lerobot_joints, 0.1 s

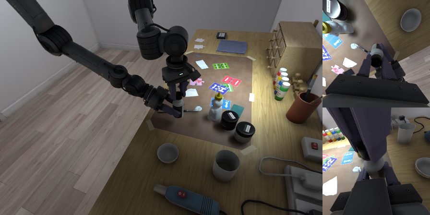R joints 2 -10 -25 61 1 -2 -9, 528 71 82, 80 42 -42, 47 -88 0, 45. L joints 29 -12 -29 60 71 -94 123, 526 71 162, 0 2 -100, -29 -96 -2, 30. Torso joints 655. Base. Camera 878 -266 581, -58 41 -70, 65 76 -9
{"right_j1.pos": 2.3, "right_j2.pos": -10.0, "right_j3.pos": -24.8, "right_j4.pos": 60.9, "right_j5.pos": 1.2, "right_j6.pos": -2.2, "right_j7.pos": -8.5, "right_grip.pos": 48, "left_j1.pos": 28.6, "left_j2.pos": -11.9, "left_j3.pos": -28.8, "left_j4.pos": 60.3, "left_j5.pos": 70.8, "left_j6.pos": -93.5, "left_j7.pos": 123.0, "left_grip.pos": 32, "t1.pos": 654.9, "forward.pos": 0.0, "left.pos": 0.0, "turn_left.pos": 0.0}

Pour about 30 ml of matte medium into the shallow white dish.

{"right_j1.pos": 2.4, "right_j2.pos": -9.9, "right_j3.pos": -24.8, "right_j4.pos": 60.8, "right_j5.pos": 1.0, "right_j6.pos": -2.2, "right_j7.pos": -8.4, "right_grip.pos": 37, "left_j1.pos": 28.7, "left_j2.pos": -9.2, "left_j3.pos": -32.6, "left_j4.pos": 63.5, "left_j5.pos": 68.5, "left_j6.pos": -98.0, "left_j7.pos": 127.4, "left_grip.pos": 23, "t1.pos": 655.4, "forward.pos": 0.0, "left.pos": -0.1, "turn_left.pos": 0.0}
